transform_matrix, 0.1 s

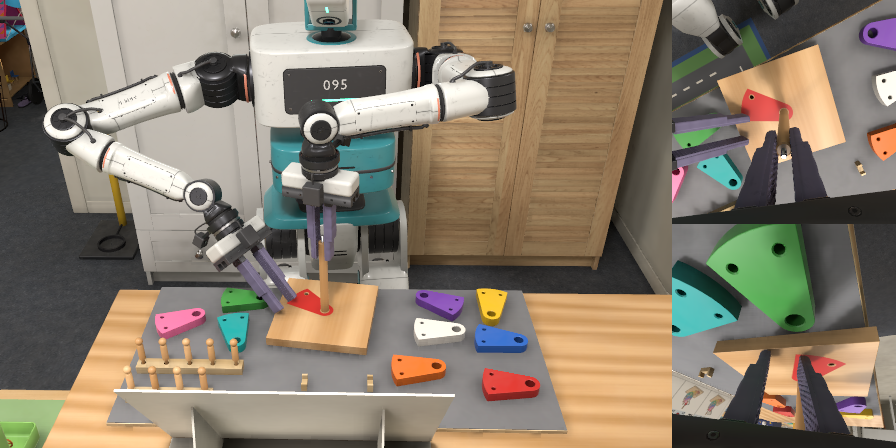R 373 -127 846, 44 55 -71, -78 62 0, 32. L 393 -47 971, 0 1 -100, 43 90 1, 14. Base. Camera 1426 -102 1681, -84 7 -53, 9 100 -1
right matrix: -0.444 -0.781 0.440 0.373 -0.551 0.625 0.554 -0.127 -0.707 0.003 -0.707 0.846; gripper: 0.032
left matrix: -0.905 0.426 0.002 0.393 0.426 0.905 0.005 -0.047 0.001 0.006 -1.000 0.971; gripper: 0.014
base: 0.000 0.000 0.000

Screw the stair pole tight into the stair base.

right matrix: -0.447 -0.780 0.438 0.372 -0.552 0.626 0.551 -0.128 -0.704 0.005 -0.710 0.845
left matrix: -0.905 0.426 -0.006 0.390 0.426 0.905 0.003 -0.047 0.007 0.000 -1.000 0.971; gripper: 0.027
